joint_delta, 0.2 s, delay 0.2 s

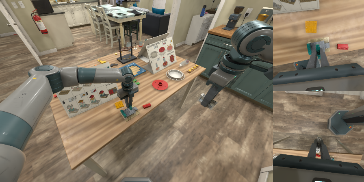R joints 100 62 -80 133 -74 100 37, 431 -300 347, 0 0 -100, -58 81 0, 15. L joints 82 21 -99 94 -99 79 -70, 602 52 101, 0 0 -100, 58 -81 0, 15. Torso joints 760. Base. Head 0 45. Camera 138 -2 708, 71 0 -71, 0 -100 0

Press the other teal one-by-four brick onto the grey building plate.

R500500500500500500499485 L491500496496490491499486 B500500500
